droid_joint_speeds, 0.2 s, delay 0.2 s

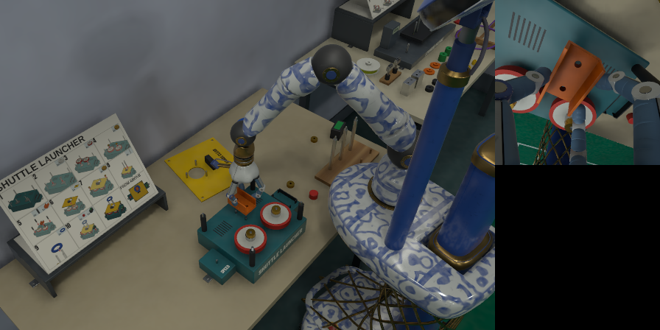R joints -43 38 1 107 1 36 123, 385 314 894, -2 1 -100, 16 -99 -1, 51, tips 0 -42 147, 25 17 145, -24 16 145. Torso joints 586. Base. Camera -418 936 2022, 56 -44 -70, -62 -78 0

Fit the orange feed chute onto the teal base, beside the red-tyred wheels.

[-0.01, 0.05, 0.00, -0.01, 0.00, -0.04, 0.01, 0.75, 0.000, 0.000, 0.000, 0.000, 0.000, 0.000, 0.000, 0.000, 0.000, 0.000, 0.000, 0.000, 0.00]
